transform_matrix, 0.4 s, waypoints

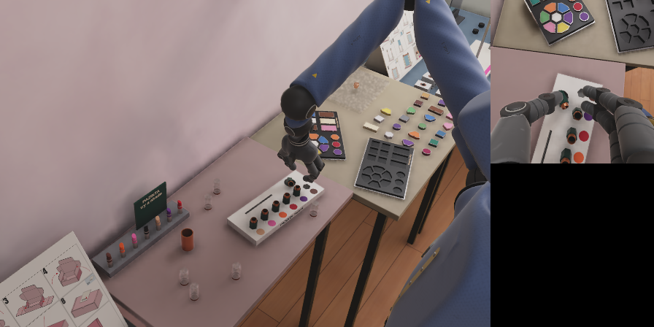R 612 -335 94, 5 -36 -93, -100 -2 -4, 33, tips 0 -28 177, 15 27 178, -15 27 178. Camera 105 819 1211, 39 -64 -66, -83 -56 4
matrix: 0.004 -0.999 0.048 0.612 -0.934 -0.022 -0.357 -0.335 0.358 -0.044 -0.933 0.094; gripper: 0.033; thumb: 0.000 -0.028 0.177; index: 0.015 0.027 0.178; middle: -0.015 0.027 0.178

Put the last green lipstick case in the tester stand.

matrix: 0.356 -0.916 0.183 0.623 -0.767 -0.399 -0.503 -0.326 0.534 0.038 -0.845 0.093; thumb: 0.000 -0.029 0.177
